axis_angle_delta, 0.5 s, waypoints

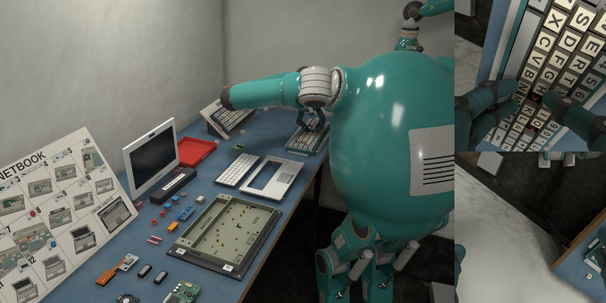R 290 -231 263, 0 0 -100, 0 100 0, 126, tips 0 -75 146, 12 74 147, -12 74 147. L 376 75 53, 8 -26 -96, 35 91 -21, 23, tips 0 21 145, 12 -20 147, -12 -19 147. Base. Camera -949 759 710, 86 -21 -46, -25 -97 -2

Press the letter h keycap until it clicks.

right position: 0.0 0.0 0.0
left position: -0.2 -1.0 -1.0; gripper: 2.3; thumb: 0.0 0.0 0.0; index: 0.0 0.0 0.0; middle: 0.0 0.0 0.0
base: 0.0 0.0 0.0
